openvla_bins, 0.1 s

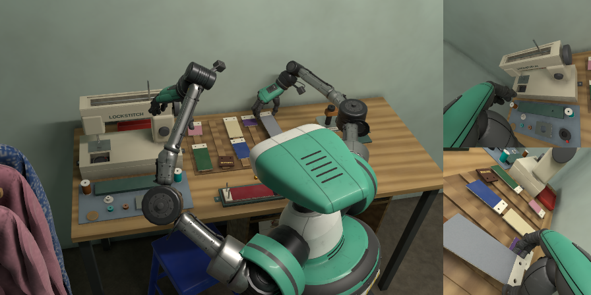R 180 -135 1875, -7 72 69, -95 17 -27, 50, tips 15 14 124, 24 79 125, 7 79 125, -10 41 57, -22 41 52. L -132 -87 1325, -4 74 67, 78 44 -45, 96, tips 15 12 123, 21 -106 124, 4 -106 125, -13 -107 122, -28 -104 102. Base. Camera 1986, 4 -74 -67

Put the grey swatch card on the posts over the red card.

124 131 116 129 121 121 95 128 128 128 128 128 128 128 128 128 128 128 128 128 128 128 128 128 128 128 128 128 255 128 128 128 128 128 128 128 128 128 128 128 128 128 128 128 128 128 128
